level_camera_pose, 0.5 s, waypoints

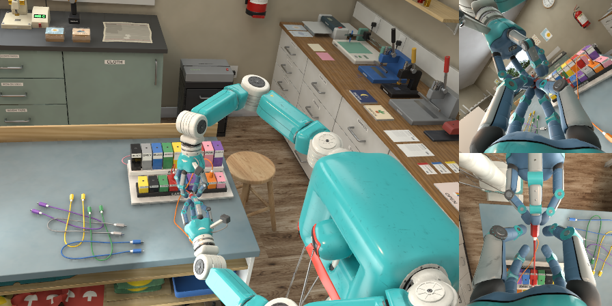R -9 891 1078, 7 97 -21, -88 16 45, 38, tips 0 -28 123, 24 0 123, 0 23 123, -23 0 123. L 2 904 1042, -30 -25 92, 95 0 31, 5, tips 0 10 122, 14 0 123, 0 -8 123, -6 0 123. Base. Camera 1123, 7 56 82, 99 -12 0
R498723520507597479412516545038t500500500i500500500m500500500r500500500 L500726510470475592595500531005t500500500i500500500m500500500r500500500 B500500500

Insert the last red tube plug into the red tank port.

R498724519527551418422561512033t500505500 L500726510470474592595500531000t500493496i485499492m500512493r515499491
